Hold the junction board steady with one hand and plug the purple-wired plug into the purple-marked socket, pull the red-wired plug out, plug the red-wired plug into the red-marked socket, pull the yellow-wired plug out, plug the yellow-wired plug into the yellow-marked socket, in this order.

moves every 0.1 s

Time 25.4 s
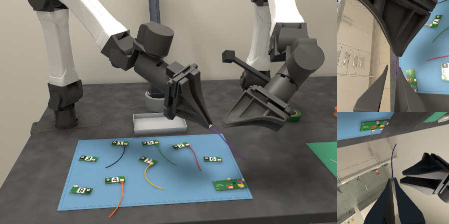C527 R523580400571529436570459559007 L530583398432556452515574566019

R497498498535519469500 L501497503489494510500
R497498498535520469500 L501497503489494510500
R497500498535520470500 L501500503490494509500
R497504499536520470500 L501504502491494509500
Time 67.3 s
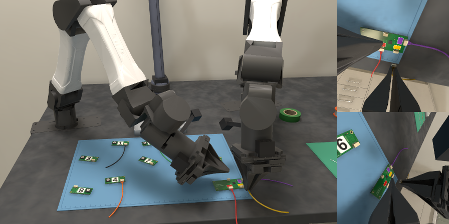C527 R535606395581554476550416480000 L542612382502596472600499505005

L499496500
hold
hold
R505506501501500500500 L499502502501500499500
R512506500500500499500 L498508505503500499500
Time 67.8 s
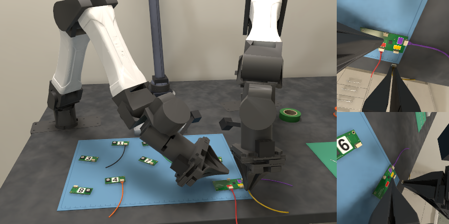C527 R535607395581554477550416479000 L542612382502596473600499505005

R514510497 L498511506504500499500
R516511496 L498513507505499498500
R515509497 L498515508505499498500
R512508498499500500500 L497514508505499498500
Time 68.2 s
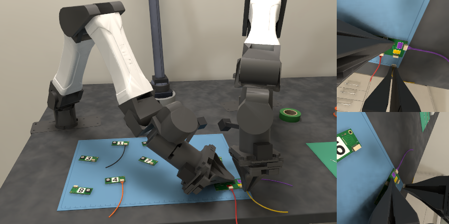C527 R539612395581554477550416479000 L542614384503597475600498505005

R502516502501500504500 L498511506
R491529508504500508500 L499511506504499498500
R484540512507501512500
R479549515508501516500 L499506504503500499500
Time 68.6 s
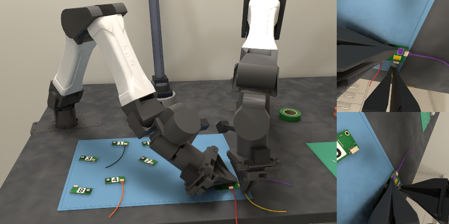C527 R540613395581555477551416479000 L542616385504597478600497505005

R477551516509501517500
L499504502
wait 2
L501499500499498501500
L503494500497497503500
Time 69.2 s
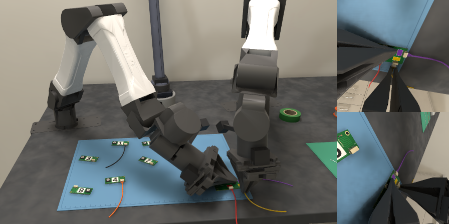C527 R540613395580555477551417479000 L542616385504597478600498506005

L500493501496498502500
L499493504498499501500
L498495508501500501500
L497500513504500501500
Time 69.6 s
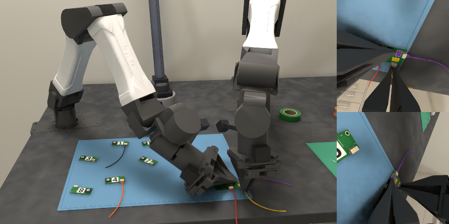C527 R540613395580555477551417479000 L542615386503597476600499507005

L497507516506500500500
L498513519509500499500
L498514522510500499500
L498512523510501500500
L496502518507501501500
L495493513504501501500
L495496518506501501500
L496502523509501500500
L496503523
L496502523
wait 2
R453581520514504529500 L497509537516501500500
R430609524518507541500 L497514552523502499500
R413627531520509549500 L497514572532502499500
R399638533522510555500 L498512593541502498500
R396640529521512556500 L498509611549502498500
R396638524519514556500 L498506628556502498500
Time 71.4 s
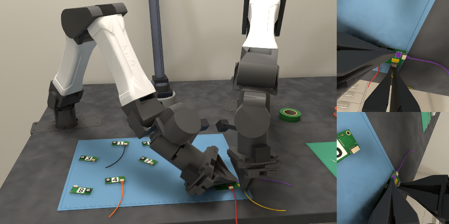C527 R539615394579557477553418479000 L542616388503598479600499507005

R396637520518516556500 L499503639562502497500
R396637517517516555500 L499500647566503497500
R396637516 L498498647566502497500
R397635517517516555500 L498499642564502497500
R396638527520514556500 L499504618553503498500
R400635535521511554500 L498510590541503499500
R419617537520507545500 L499513562528502499500
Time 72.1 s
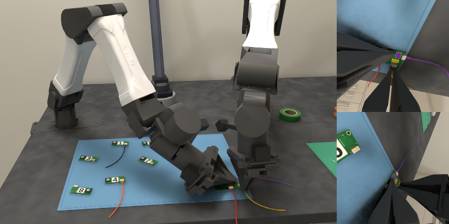C527 R538615395579557477553418479000 L542616388503598479600499507005

R441596536518503535500 L500512533516502499500
R460573528514502526500 L502502506504501499500
R473556521511502519500 L504492484494499500500
R475552519510502517500 L505490481493499500500
L502490482493500500500
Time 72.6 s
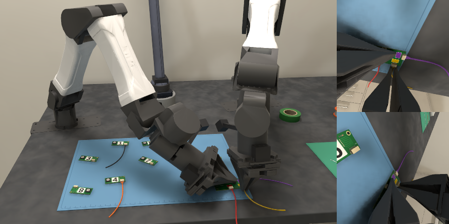C527 R540613395581554477550416480000 L542615386503597477600499508005

hold
R474554518
L502491482493500500511
hold
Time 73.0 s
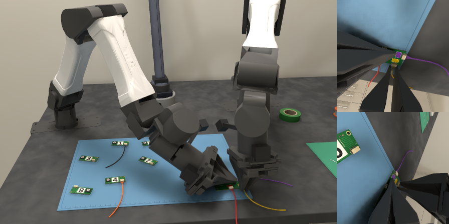C527 R540613395581553476550416481000 L542615386503597476600499508016

hold
hold
R476550517510501517500 L504495493497500499540
R486528510506501509500 L503487498499499500540
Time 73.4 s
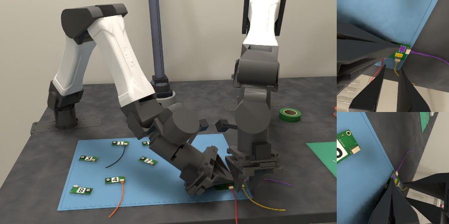C527 R540613395581553476550416481000 L542614384502596473600500508027

R496504504501500502500 L502477503500499502523
R497492501500500500500 L503462503499498503500
R494482500499500500540 L504448500496498503500
R487471505500500500540 L503438496494498504500
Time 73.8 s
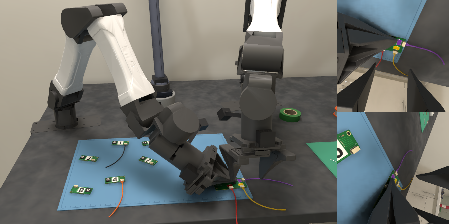C527 R539611394582552476549415481008 L543605385501597475600501509060

R478464508500500501540 L502439496494498504500
R472462508500500501530 L502455497
R470462508 L502472499499499503500
R469462509 L502485499500499502500
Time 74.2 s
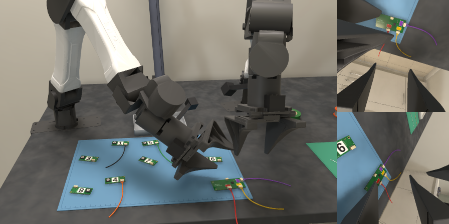C527 R531597396581553475549415481060 L543590384498596471599505510060

R470465510
R476472509
R483481507
R490491506
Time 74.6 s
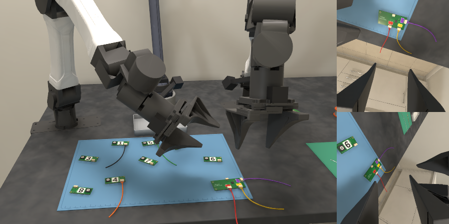C527 R523586399581553475549415481060 L543587384498595469599506510060

hold
R496499503
hold
hold
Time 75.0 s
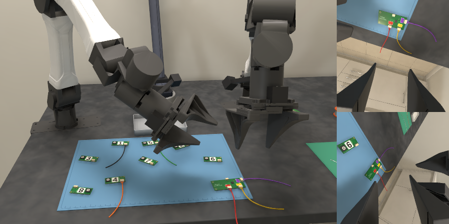C527 R523586399581553475550415481060 L543587384498595469599506510060

hold
hold
hold
hold
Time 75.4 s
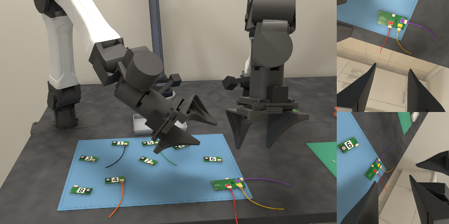C527 R523586399581553475550415481060 L543587384498595469599506510060

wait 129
L500504501
done
